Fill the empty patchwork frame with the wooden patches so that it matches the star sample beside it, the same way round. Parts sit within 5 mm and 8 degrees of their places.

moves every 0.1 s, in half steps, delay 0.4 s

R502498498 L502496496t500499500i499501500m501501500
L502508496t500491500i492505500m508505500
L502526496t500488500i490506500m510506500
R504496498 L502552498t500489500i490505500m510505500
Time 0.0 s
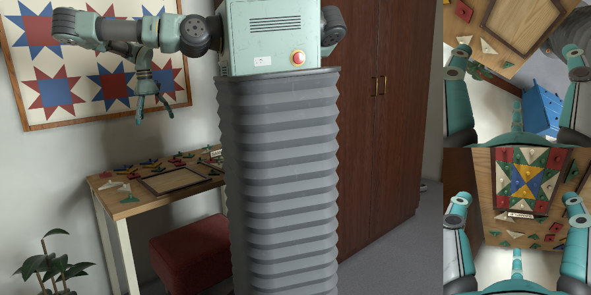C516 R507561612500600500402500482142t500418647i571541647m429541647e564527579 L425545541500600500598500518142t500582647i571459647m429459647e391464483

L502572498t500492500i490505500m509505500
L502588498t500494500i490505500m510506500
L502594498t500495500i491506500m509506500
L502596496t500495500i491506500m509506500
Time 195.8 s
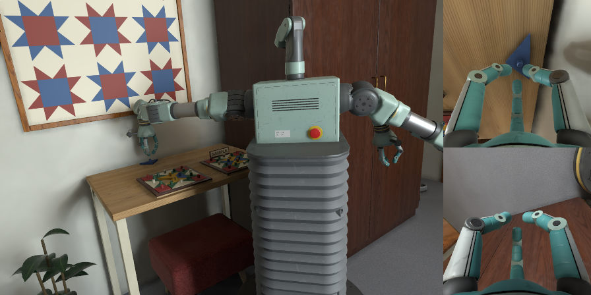C516 R674618560528596507411523540022t500481646i516509646m484509646e696583501 L393604632499600502412498548022t500519647i516491647m483491647e428543569

L500514498
L500532500
L500544500
L500544500t500496500i496502500m504502500
L500534498t500495500i496503500
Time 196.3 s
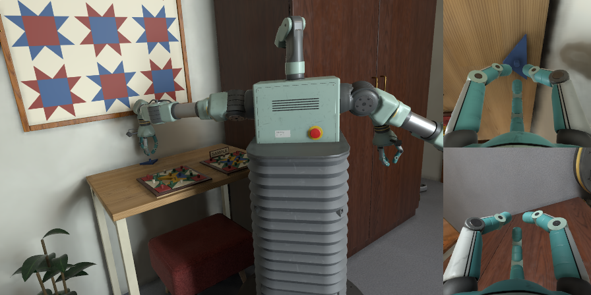C516 R674618560528596507411523540022t500481646i516509646m484509646e696583501 L393603633498600502412497548022t500519647i516491647m483491647e428544570

L500522498t500495500i496503500m504502500
L500510498t500495500i495503500m504503500
Lt500495500i495503500m504503500
Lt500495500i497501500m502501500
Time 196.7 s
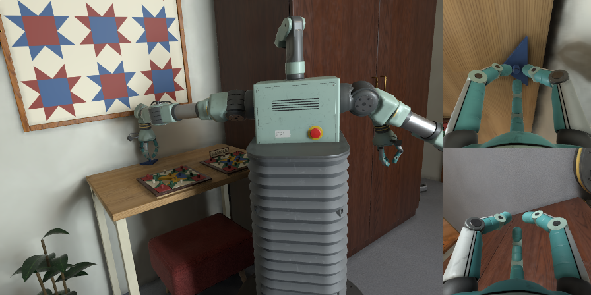C516 R674618560528596507411523540022t500481646i516509646m484509646e696583501 L393610633498600502412497548020t500518647i515491647m484491647e429546571

L502496498t500497498i496502497m504502497
L502482498t500495496i492505495m509505495
L504464496t500492495i488507493m512507493
L508444484500498500500
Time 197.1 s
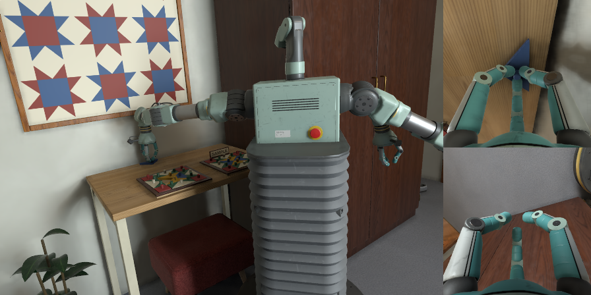C516 R674618560527596507411523540022t500481646i516509646m484509646e696583501 L392613633498600502412497548009t500512647i511494648m488493647e429547571

L515436466502492500500
L527444436502476500500
L539456409500458500500i490506494e460424387
L554472383500440498500e466416371
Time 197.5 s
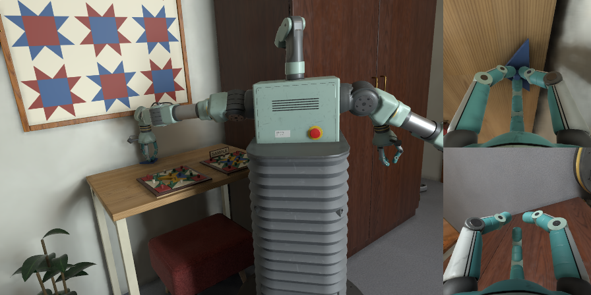C516 R674618560528596507411523540022t500481646i516509646m484509646e696583501 L393611633498600502412497548008t500511646i510495647m489494646e429547571

L564486365500426498500
L568496351500418498500
L570498347500414498500
L570498347500414496500
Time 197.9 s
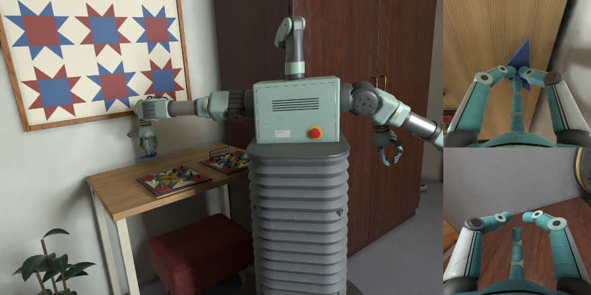C516 R674618560528596507411523540022t500481646i516509646m484509646e696583501 L397602623497600503406496534007t500511646i510495646m489494646e422534553

L570498349500414498500e514464364
L570500351500414498500
L568502351500414498500
L566506353500414498500
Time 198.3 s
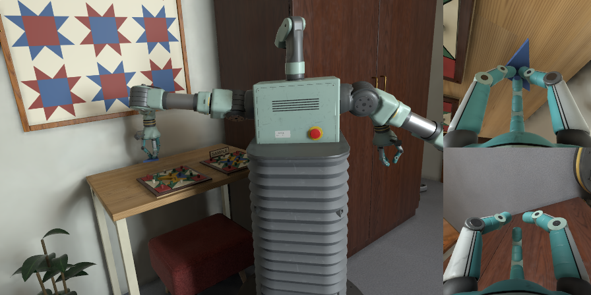C516 R674618560528596507411523540022t500481646i516509646m484509646e696583501 L406601602496600501400496495007t500511646i510495646m489494646e421524534

L564510359500418498500
L556510383500432498500
L541510411500450500500e535504417
L527506444500470500500e523508448
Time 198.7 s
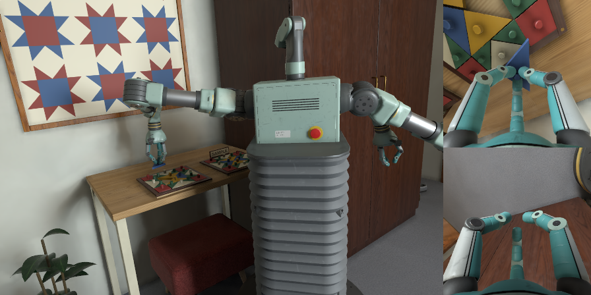C516 R674618560528596507411523540022t500481646i516509646m484509646e696583501 L419601574496600500418497443007t500511646i510495646m489494646e425517506

hold
hold
hold
hold
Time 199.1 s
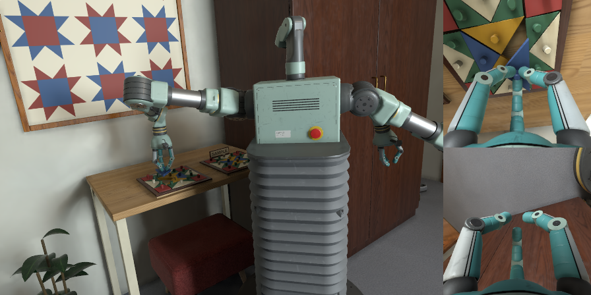C516 R674618560527596507411523540022t500481646i516509646m484509646e696583501 L428603555497600499445498417007t500511646i510495646m489494646e432517490

L498508496500504500500
L498520494500508500500
L498528496
L500530498
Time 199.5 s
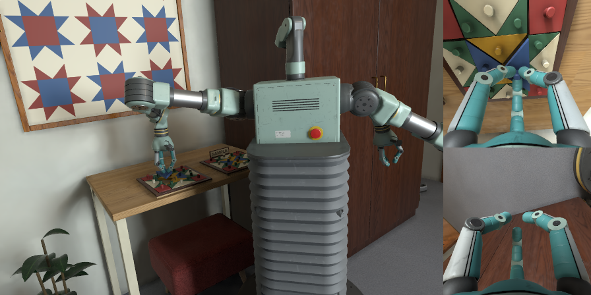C516 R674618560527596507411523540022t500481646i516509646m484509646e696583501 L429604553497600499448497414007t500511646i510495646m489494646e432518489

L500526498
L500522498
L500516498
L500512498
